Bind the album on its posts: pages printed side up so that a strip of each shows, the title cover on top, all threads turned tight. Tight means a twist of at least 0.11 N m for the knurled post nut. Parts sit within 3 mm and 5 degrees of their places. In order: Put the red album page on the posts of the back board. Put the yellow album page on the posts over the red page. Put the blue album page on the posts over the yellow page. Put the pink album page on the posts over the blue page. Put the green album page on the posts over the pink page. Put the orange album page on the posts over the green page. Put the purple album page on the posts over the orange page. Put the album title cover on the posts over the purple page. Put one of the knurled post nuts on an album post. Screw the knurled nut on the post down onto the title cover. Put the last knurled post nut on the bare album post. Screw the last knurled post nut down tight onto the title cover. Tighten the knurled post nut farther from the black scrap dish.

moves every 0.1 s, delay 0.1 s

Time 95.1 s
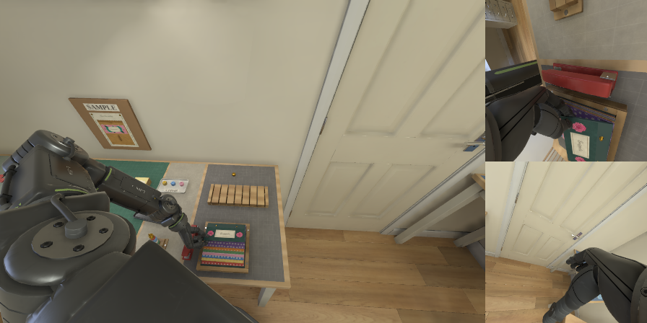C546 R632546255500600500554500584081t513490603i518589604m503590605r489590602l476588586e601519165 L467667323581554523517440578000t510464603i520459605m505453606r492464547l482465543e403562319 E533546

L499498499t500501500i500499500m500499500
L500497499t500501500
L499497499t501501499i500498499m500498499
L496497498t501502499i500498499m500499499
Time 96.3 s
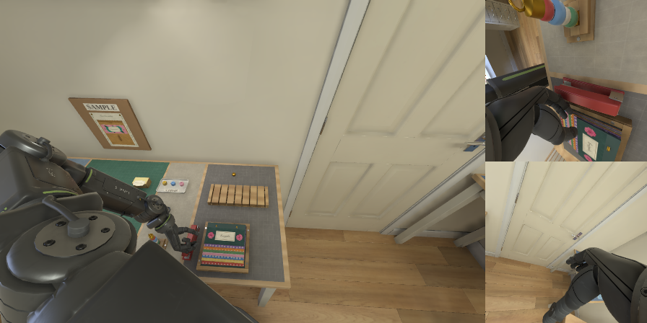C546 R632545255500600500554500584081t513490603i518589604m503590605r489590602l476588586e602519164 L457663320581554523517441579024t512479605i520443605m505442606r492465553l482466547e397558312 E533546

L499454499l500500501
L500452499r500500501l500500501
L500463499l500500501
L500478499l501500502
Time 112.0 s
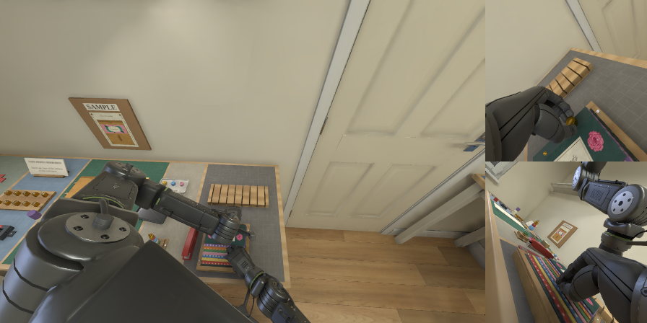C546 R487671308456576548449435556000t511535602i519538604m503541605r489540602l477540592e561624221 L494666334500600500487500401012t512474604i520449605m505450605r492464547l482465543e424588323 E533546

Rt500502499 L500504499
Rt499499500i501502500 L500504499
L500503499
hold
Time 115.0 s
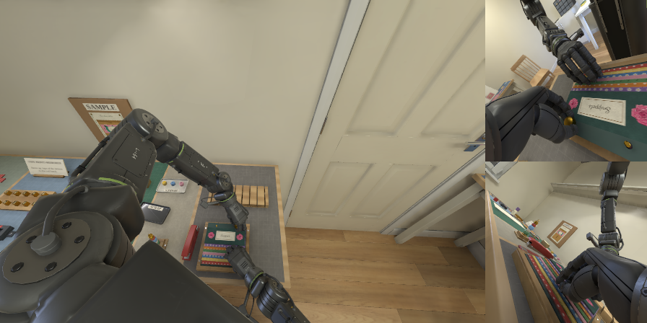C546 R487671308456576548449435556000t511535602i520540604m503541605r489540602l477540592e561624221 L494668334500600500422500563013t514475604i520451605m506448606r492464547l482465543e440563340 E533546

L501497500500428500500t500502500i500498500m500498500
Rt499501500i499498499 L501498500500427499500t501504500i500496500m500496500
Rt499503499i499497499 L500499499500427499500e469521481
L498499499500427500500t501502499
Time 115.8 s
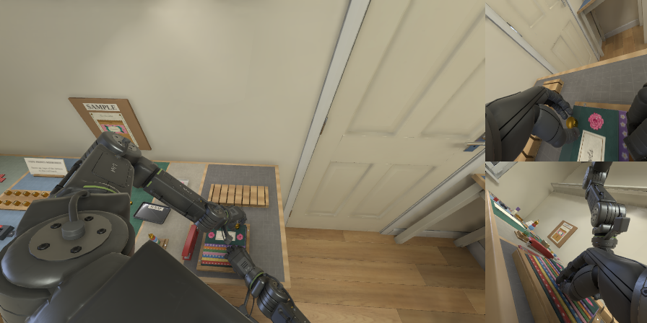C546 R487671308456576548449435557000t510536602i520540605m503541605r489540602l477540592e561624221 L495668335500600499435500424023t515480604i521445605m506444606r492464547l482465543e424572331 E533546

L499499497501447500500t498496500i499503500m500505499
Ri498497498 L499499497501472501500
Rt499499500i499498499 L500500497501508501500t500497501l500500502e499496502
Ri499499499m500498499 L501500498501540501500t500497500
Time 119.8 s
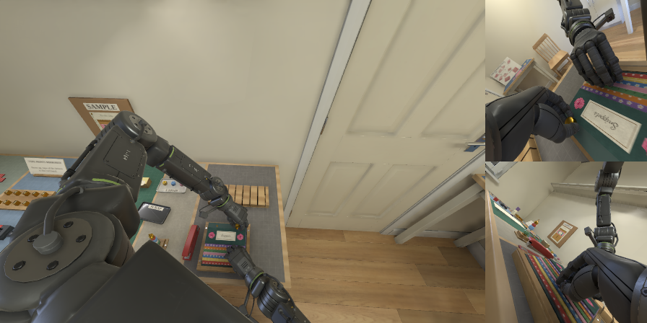C546 R487671308457576548449435557000t510536602i519539604m503541605r489540602l477540592e562624221 L496668333502600500414502551009t518474604i519451604m504452603r492467550l482467545e434563338 E533546

L498498501501560503500t494486495i500502499m501502499r500499498
Ri499499499 L499498501500536502500t494488496i500502499m500502499
Lt495491497i500502500m500502499l500499499
L500498499500507501500m500504498r499499499
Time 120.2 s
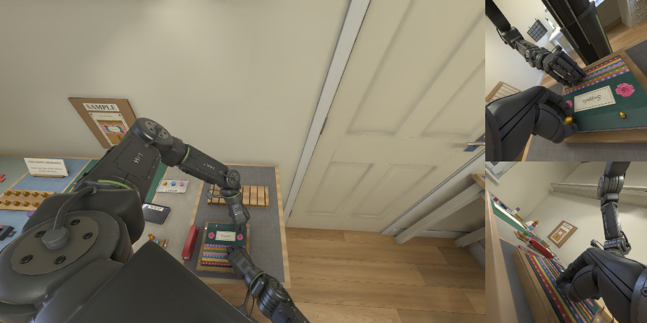C546 R487671307456576548449435556000t510535602i519538604m503541605r489540602l477540592e561624221 L494668334501600500459500591011t514473604i520449604m505449605r492466548l482466544e442569339 E533546

Lt497491497i499504499m500505498
L501498499t498490497
Rt500500501 Lt499489497i499505498m500507497r500499499
L501498499500500500500t500488496
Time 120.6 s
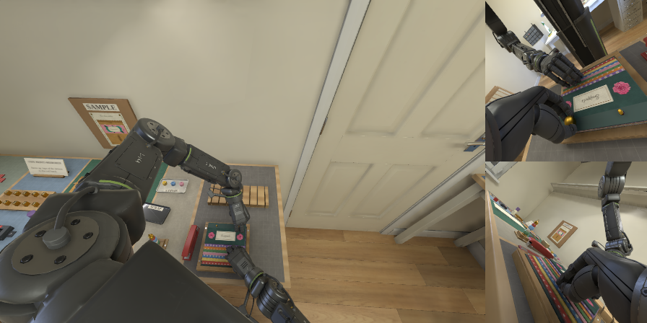C546 R487671308456576548449435556000t510535601i518537604m503541605r489540602l477540592e561624221 L494668334500600500462500593012t513473604i520449605m505448605r491465548l482465543e443569339 E533546

Li499506498r500499499
Rt500502499i500499499m501497499 L501499499500489500500t500493498i499503499m500504499
L501499499500466500500t500499500i499500500m500501500r500501500
L501498499500444500500t500501500i500499500m500499500
Rt499499500i500501500 L500498499500428500500t500501500i500498500m500498500
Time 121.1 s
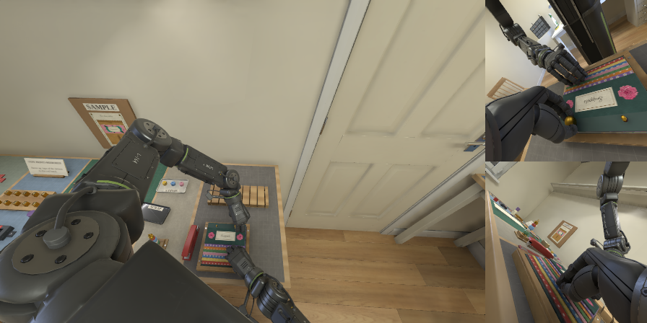C546 R487671308456576548449435557000t510535602i519537604m503542606r489540602l477540592e561624221 L494668334500600500447500585013t513475604i520449605m505448605r492465547l482465543e441569338 E533546

L500498499500422499500t500501500i500498500m500497500
Rt499499500i501502500 L500498499500419499500t500501500i500498500m500497500
Rt499500500i501501500 L501498499500418498500t500501500i500498500e492486500
Rt499502499i501500500 L500498499500418498500t500501499e489502495
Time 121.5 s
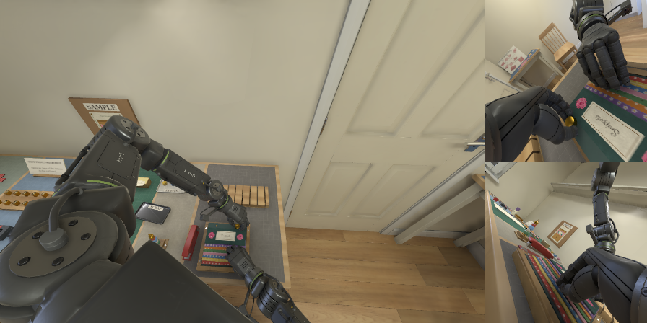C546 R487671308456576548449435556000t509535601i519537604m503541606r489540602l477540592e561624221 L495668334500600500402500519019t513477605i520446605m505445605r492465547l482465543e430565336 E533546

L498499499500418500500e481524485
L495500499500418502500t501496499e481540480
Rt499499500i500502500 L493501498499419503500t502494499e495545483
L494501498499419502500t502494499e513544489
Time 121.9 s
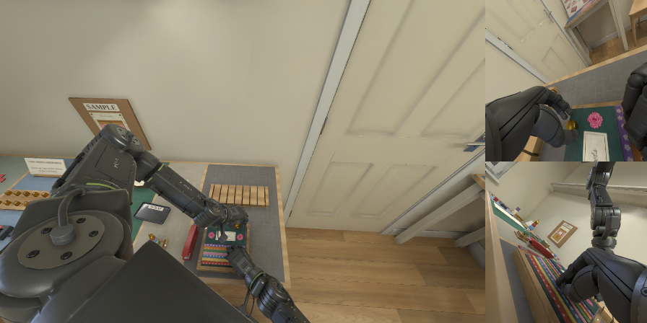C546 R487671308456576548449435556000t509535601i519536603m503541606r489540602l477540592e561624221 L496668335502600500423502436023t512481604i520445605m505445605r492465547l482465543e426569333 E533546

L496500497500430502500t501500500i500503500m500504500r500501508l501502507e523537495
L498500497500453501500t501495500i500501500m500502500
Rt499501500i500501500 L499500497501487501500t501488497i499505499m500505498r500500505l500501504
Rt500502500 L500500498501524501500t502478493i499509497m499509496r500499498l500499499
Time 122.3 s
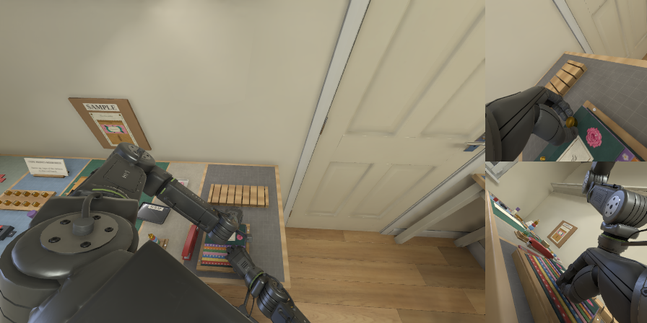C546 R487671308456576548449435556000t509535601i519537604m503541606r489540602l477540592e561624221 L494668334501600500480500402017t513477604i520447605m505447605r492467554l483467549e430580331 E533546

Rt499499501i500502501 L500500499501552500500t502479492i499510497m499510496r500500498l500500498e478476500
L500500500500570500500r500500498l501500498
Rt499500500i500501500 L500500499500578500500t501480493i499509497r500500498l500500498e482463505
Rt500502499i500498499 L500500499500581500500t500480492
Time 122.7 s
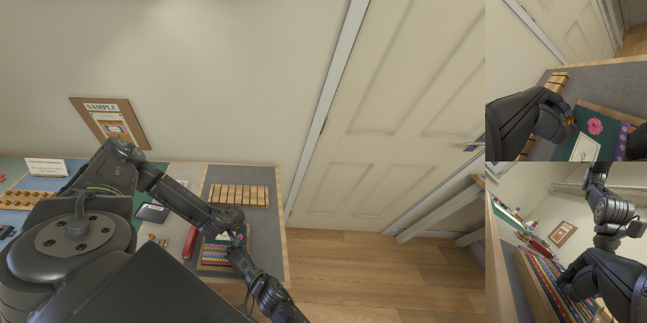C546 R487671308456576548449435556000t509535602i519539604m503542606r489540602l477540592e561624221 L495668334500600500436500423010t515473603i520450604m504450604r492466552l482467547e426576331 E533546

L500500499500582500500r500500498l500500498
Rt499499500i500500499 L500499499500583499500t499481493i498506498r500500498l500499498
L500498500500583499500t499482494m501506498e538479521
L500497500500583499500t498483494i499505499r500499498e539491517
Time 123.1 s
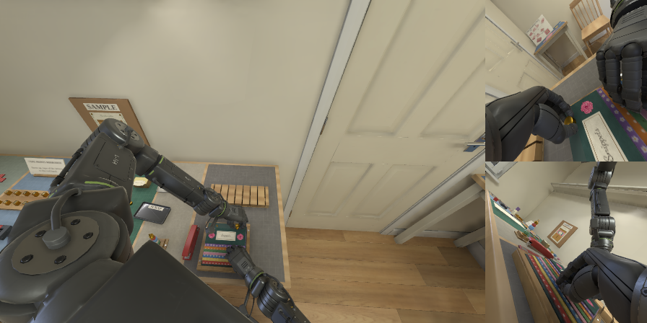C546 R487671308457576548449435556000t509535601i519538604m503541606r489540602l477540592e561624221 L495669334500600500400500499010t515474604i520451604m504451604r492466549l482466544e427566334 E533546

L499498500500583500500t498484495i499503499m500503499l500499499e536506511
Rm500498499 L499498500501583502500t497486495i500502499m500502499e536518507
Ri499499500 L498499500501561503500t498492498i500501500m500501500
L499499501500515503500t500499500i500501500m501500500r500500501l500501501
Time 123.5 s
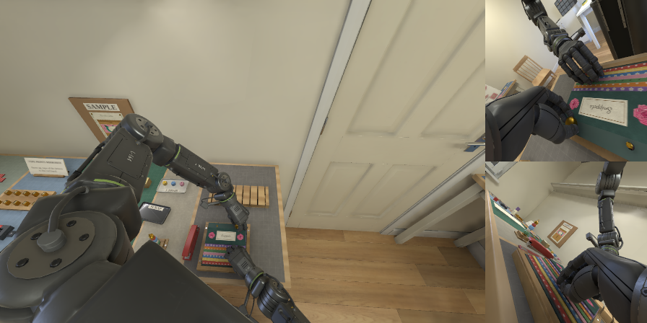C546 R487671308457576548449435557000t509535601i519539603m503541605r489540602l477540592e561624221 L495668334502600500435501576011t515475604i520451604m505451604r492465548l482465543e438566338 E533546

L499499500500470502500t500501500i499500500m500500499
L499499500500440500500t500502500i499500499m500499499
Ri500498500 L499499499500426500500t500502500i500499500m500499500
Rt499500500i500498499m500497499 L500499499500421499500t500503500i500498500m500498500
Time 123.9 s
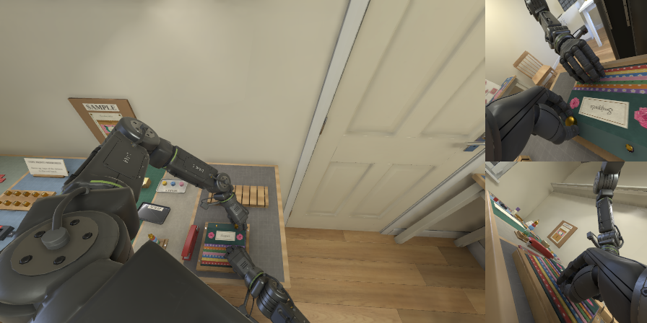C546 R487671308456576548449435556000t509535601i518539604m503542606r489540602l477540592e561624221 L495668334500600501418499558015t515477604i519449605m505449604r492465549l482466544e435567337 E533546

Rt500502500i499497499m501496499 L501498500500418498500t500502500i500498500m500498500
L501498500500418498500m500497500r500501500e488504494
L498499500500418499500t499500500i500498500r500500502l500500501e480524485
Rt499499500i500499499m500497498 L495500499499418501500e483538481
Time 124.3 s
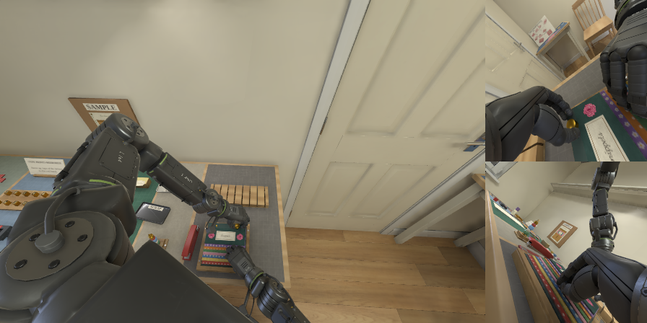C546 R487671308456576548449435556000t509535602i518538604m504542606r489540602l477540592e561624221 L496668334502600500403502476022t514482605i519447605m505446604r492466549l481466544e430564336 E533546

L493501498499418502500t500496499r500500502
L494500498499418502500t500496499l501500501
Rt500502499i499497499 L496500497500430502500t499498500i500503501m500503501r500501505l501501505e524536496
L498500496500454502500t499495499i500501500m500501500
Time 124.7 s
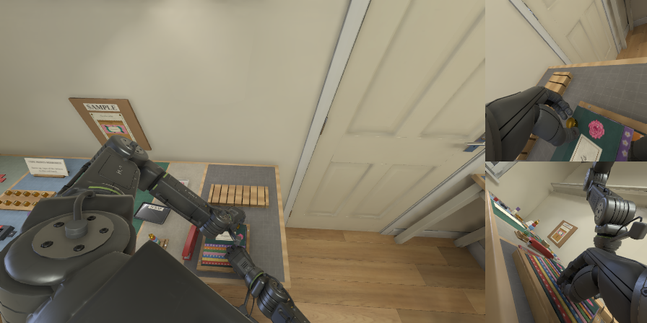C546 R487672308456576548449435557000t509535601i518538604m503542606r489540602l477540592e561624221 L495668335501600500457500410021t514479604i519446605m505445604r492466551l482466546e427575331 E533546

L499500496501487501500t500487497i500505499m500504499r500500502l500500502
Rt500499501i500499500m500497499 L500500498501524501500t501478493i499509496m499509496r500500498l500500498
L501500499500552500500t502478492i499510496m499509496e478475501
L500499500500570500500r500500498l501500498
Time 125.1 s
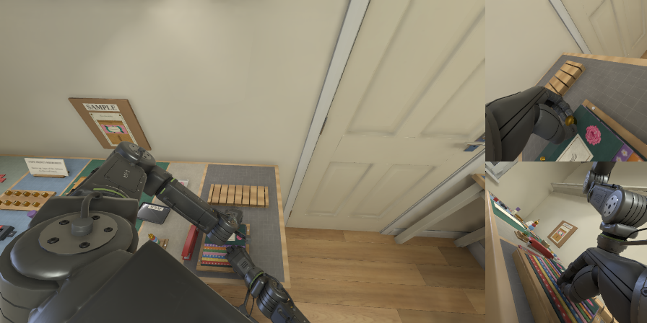C546 R487671308456576548449435556000t509535601i518538604m503542606r489540602l477540592e561624221 L494668334500600500468500405012t513473603i520449604m505449604r492466553l482467548e430580331 E533546

Rt500502499i499497498m501496498 L500499499500578500500r500500498l501499498
L500499499500581500500m500506498r500500498
L500499499500582499500t501479492r500500498l500500498
Rt500499501i500499500m500497499 L501499499500583499500t501480492r500500498l500500498
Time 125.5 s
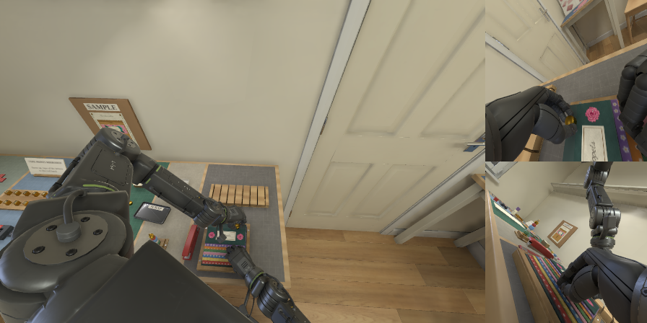C546 R487671308457576548449435557000t509535601i517538603m503542606r489540602l477540592e561624221 L495668334499600500410499457011t514473603i520449604m504450603r492466551l483466546e424570332 E533546

L501498499500583499500e540479522
L501498499500583499500i498508498r500499498l500500498e542490518
Rt500499500 L500498499500583500500e537506511
Rt500501499i500497498 L499498499500583502500e532519505
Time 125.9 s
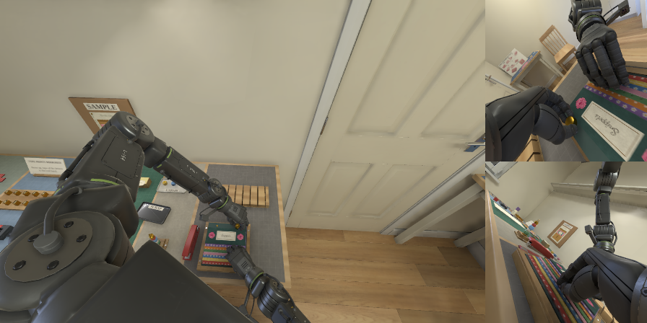C546 R487671308457576548449435557000t508536602i518538604m503542606r489540602l477540592e562624221 L496668334502600501409502541011t514475604i519450604m504452603r492466549l482466544e433564337 E533546

L498499500501572502500t500480493i499506498m500502499r499499499l500499500
Rt500499500i500499499 L498499500501549503500t499482493i500505498m501501499l500499500e523517502
Lt499484494
L500499499500511501500t499486495r500499499
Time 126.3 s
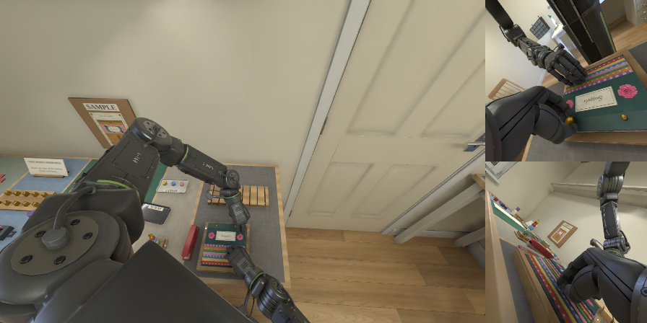C546 R487671307456576548449435556000t509535601i518537603m503542606r489540602l477540592e561624221 L495668334501600500457500590011t514473603i520449605m505449604r491465548l482465543e442568339 E533546

Rt500499501 Lt499485495m500504498
Lt499487496
Lt500489497i499505499m500504499
Rt501500500i500498499 L500499498500489500500t500494498i499503499m500502499
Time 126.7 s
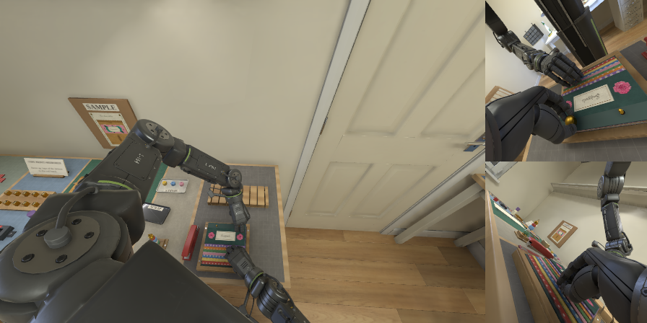C546 R487671308456576548449435556000t508535601i518538603m503542606r489540602l477540592e561624221 L494668334500600500462500593011t513473604i520449605m505449604r492464547l482465543e443570339 E533546

Rt500502499i499497499m501496498 L500499498500466500500t500499500i500501500m500501500
Rt500499500i499499499m501497498 L500499498500444500500t500501500i500499500m500499500
Rt500499501i499499500 L500499499500429500500t501501500i500498500m500498500
Ri500499500 L500499499500422500500t501501500i500497500m500497500
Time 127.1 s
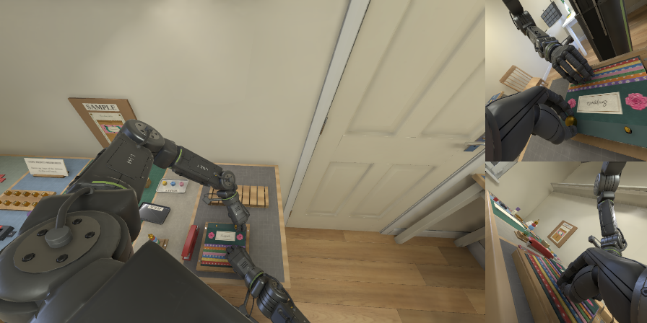C546 R487671308456576548449435556000t508535601i517538603m504542606r489540602l477540592e561624221 L495668334500600500432500574015t512475604i520448605m506448604r492464547l482465543e437569337 E533546

Rm500497499 L501498499500419499500
Rt500501499i500496498m500496498 L502497499500418498500t500500499m500499500e494485501
L501497500500418498500e490502495
Rm500496498 L497499500500418500500t501497499e481524485
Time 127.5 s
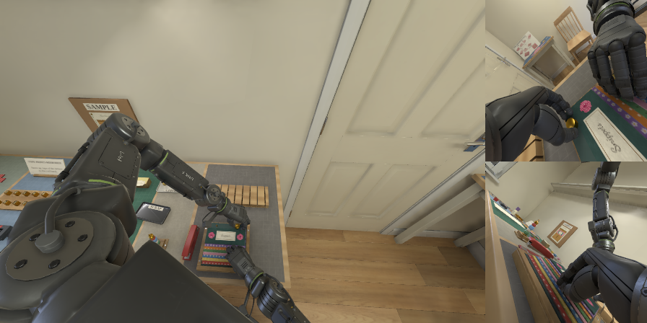C546 R487671308456576548449435557000t508536601i518537603m504542606r489540602l477540592e561624221 L496668334501600500400501498022t512480604i520446605m506445604r492464547l482465543e430564336 E533546

Rt500498501i499500500m500497499 L494501499499418502500t502494499e481539480
Ri499500500 L493501498499418502500t503492499
L495501498499418502500t503492498
Rt501500500i500498499 L497500497500429502500t501500500i500503500m500503501r500502508l500502507
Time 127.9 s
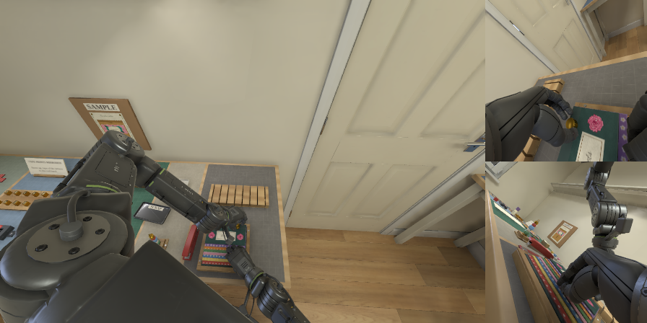C546 R487671308457576548449435556000t508535601i517538604m503542606r489540602l477540592e561624221 L496668335501600499438500422020t512478604i520445605m506445604r492464547l482465543e426572332 E533546

Rt501502500i500497499m500496498 L498499497501453501500t501496500i499502500m500501500
Rt501499500i501499499m500497498 L499499497501487501500t501489498i499505499m500504499r500501505l500501504e507507500
L499500498501524501500t502479494i498509497m499508496r500499498l501499499
Rt500498501 L500500499501552500500t502479492i498510496m499509496r500500498
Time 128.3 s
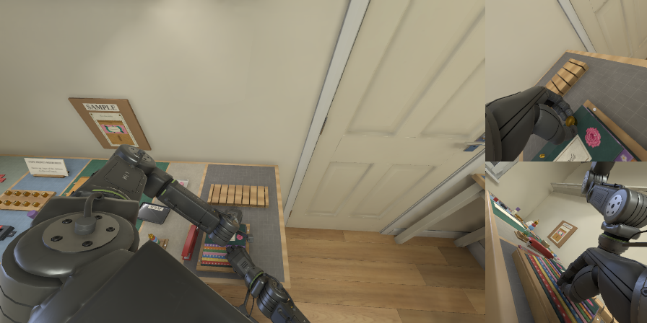C546 R487671308456576548449435556000t508535601i517537603m503542606r489540602l477540592e561624221 L494668334500600500479500402013t513474604i520448605m505448604r492466554l482467549e430581330 E533546

Ri500499500 L500500500500569500500t502480492i498510496m499509496r500500498l501499498e476467502
L500500500500578500500i499510497m500508497r500500498l500500498
Rt501502499i499497499m501496498 L500500499500581500500
Rt501501500 L500500499501582499500t500480492r500500498l500500498
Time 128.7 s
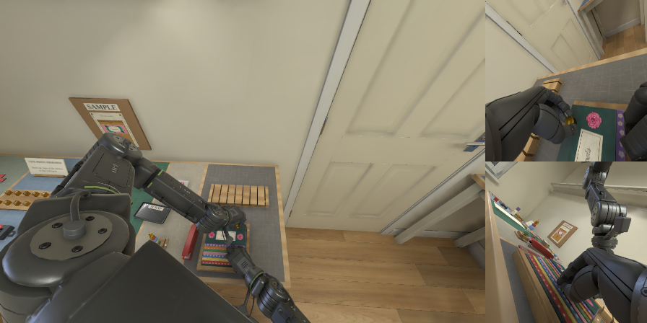C546 R487671308457576548449435556000t508536601i518537604m503542606r489540602l477540592e561624222 L495668334500600500421499438011t514473604i519450604m505450603r492466551l482466546e425573331 E533546

L500499499500583499500r500500498
Rt500498501i500499500m500497499 L500499499500583499500e539477522
L500498500500583500500t501481493i499506498m500506498r500499498l500499498e541491518
Rt501500500 L500498500500583501500t501482494i499504499m500504499e536505511
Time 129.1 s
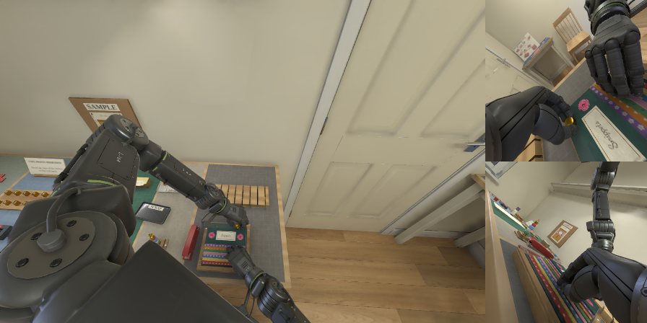C546 R487671308457576548449435557000t508536601i518537604m503542606r489540602l477540592e561624221 L496668334501600500402501521011t513475604i520452604m505451603r492466549l482466544e430564336 E533546

Rt501501499i499497498m501496498 L499499500501583502500t500483495i499503499m500502500e534518506
L498499500501561502500t499490497i499502499m500501499
Rt500499501i500499500m500497499 L499499500500515502500t499499500i500501500m500500499r500500501l500501501
Rt500499501m500497499 L499499500500470502500t499501500i500501499m500500499
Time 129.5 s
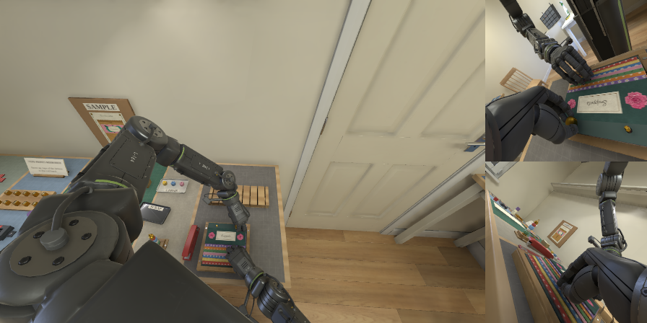C546 R487671308456576548449435557000t508535601i517536603m504542606r489540602l477540592e561624221 L495668334501600500445500583012t514474604i520450605m505450604r492465548l482465543e439567338 E533546

L499499499500439501500t499502500i500500499m500499500
L499499500500425500500t499502500i500499500m500498500
Rt501501500i499498499m500496498 L500499499499420499500t500502500i500499500
L501498500499419498500i500499500m500499500e491489499
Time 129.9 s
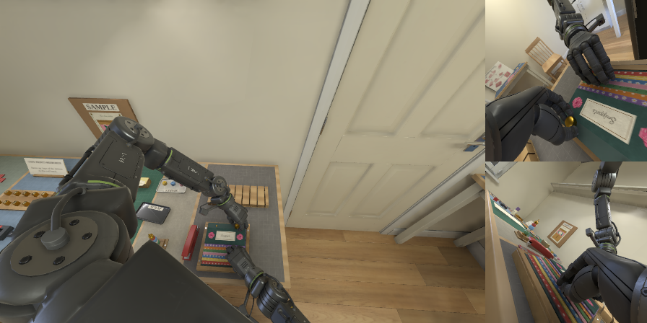C546 R487671308456576548449435556000t508535601i518537604m503542606r489540602l477540592e561624221 L495668334499600501408499540016t513477604i520448605m505448604r492465549l482466544e432566336 E533546

Ri499498499 L501498500500418498500i500499500m500499500r500501500e488504494
Rt501498501i500499500 L499499500500418500500e483524486
L496500499500418502500t501498499i500499500e484537482
L494501498499418503500t501496499e498541486
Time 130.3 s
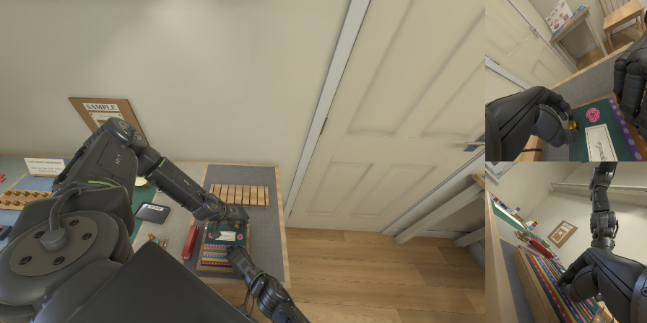C546 R487671308456576548449435556000t508535601i517537604m503542606r489540602l477540592e561624221 L496668334502600500411502455022t512482605i520448605m505447604r492466549l482466544e428566335 E533546

Rt501501499i500497498m501496498 L494501497499418502500t501495499e516542491
Ri500498499 L496500497500430501500t500499501i500501501m500502502r500500507l501501506
L498499496501454501500t500495499i499500500m500500501
Rt501499501i500501500m501497499 L499499497501487501500t500487497i499505499m500504499r500500503l500500503
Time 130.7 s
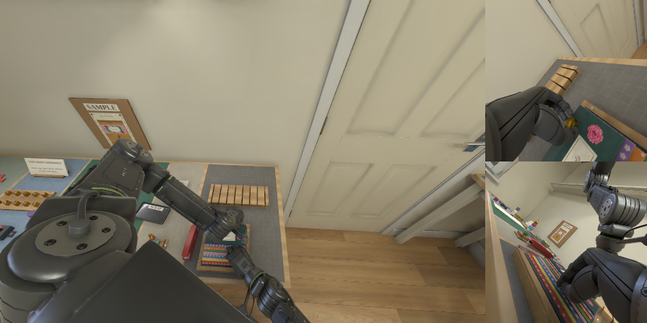C546 R487672308456576548449435556000t508535601i517536603m503542606r489540602l477540592e561624221 L495668335501600499472500404018t513478604i520447605m505447605r492466552l482467547e429578331 E533546

L500500498501523501500t502478493i498510497m500509496r500500498l500499498
L500500499501552500500t502478492i499511496m500510495l501500498e479476501
Ri500499500 L500500499500570500500i499511496m500509496r500500498l501500498
L500500499500578500500r500500498l500500498
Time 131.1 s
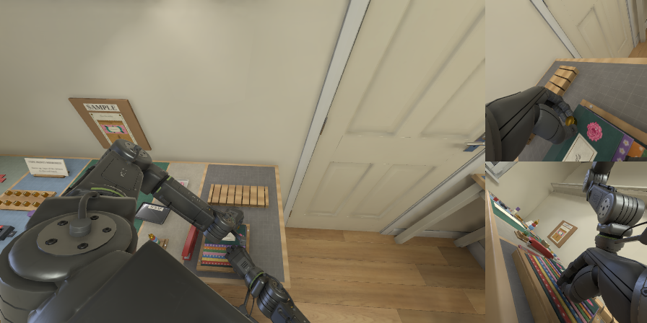C546 R487672308457576548449435556000t508535601i517537603m504542606r489540602l477540592e561624221 L495668334500600500453500412011t513474604i520450604m505450604r492466552l483467547e428578331 E533546

Rt501501500i499497499m500496498 L500499498500581500500i498509497m499507497r499500498l500500498
L500499498500582500500r499500498l500500498
L500499498500583499500t502481493i498508497m499506498r500500498l500499498
Rt500498500i500500499 L500499499500583499500r500499498e538478521
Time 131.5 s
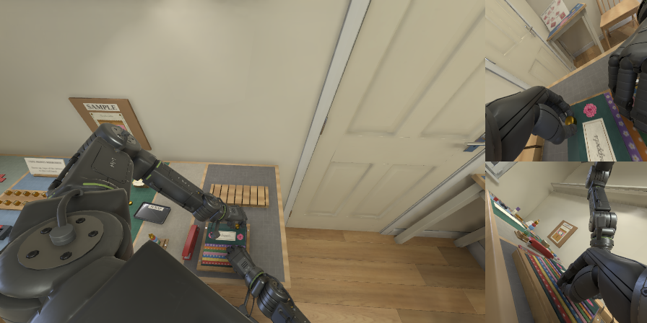C546 R487671308457576548449435556000t508535601i517537603m503542606r489540602l477540592e561624221 L495668334500600500403500477011t513474604i520450605m505450604r491466550l482467545e425568333 E533546

Ri501500500 L500498500500583499500t501482494m500505498e540492517
L500498499500583500500t500483494i499506498r500499499l500499499e536506511
L499499499500583502500t499484494m501502499r500499499e537519507
L498500500501572503500t499485495i499505499
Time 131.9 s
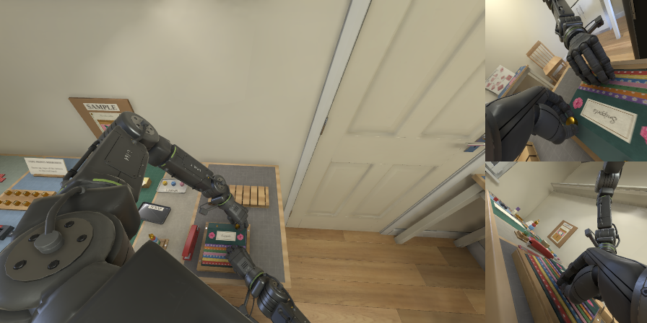C546 R487671308457576548449435557000t508535601i518537603m503542606r489540602l477540592e561624221 L496668334502600500420502560011t515475604i520451604m504452603r492465548l482465543e436564338 E533546

Rt500499501m500497499 L499500500501549503500m501501500
Lr500499499
Lt498487496m500503499
Rt500500501i499498499 Lt498489497
